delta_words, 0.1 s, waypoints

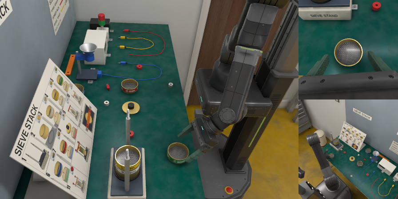R 179 749 563, -60 80 -9, -16 0 99, 97. Base. Camera 1602, 4 68 73, 100 -6 0

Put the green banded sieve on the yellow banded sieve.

R left 19 down 23 near 3 cw 1 B500500500
